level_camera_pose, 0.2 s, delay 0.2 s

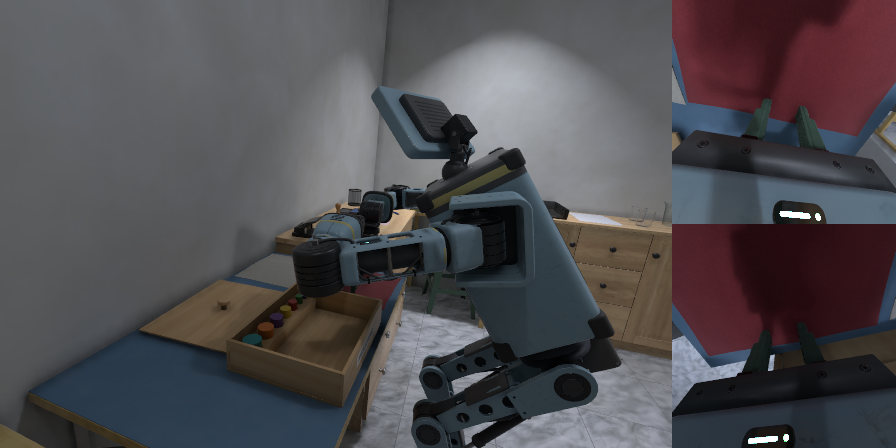R 131 445 1110, -1 100 0, -93 -1 37, 36. L 52 449 915, 0 100 1, 93 0 -37, 36. Base. Camera 462, 1 25 97, 100 -5 0
R533611528499600500407499537036 L513612479500600501593500463036 B500500500

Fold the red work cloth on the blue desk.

R533613528 L513613479500600501593500463036
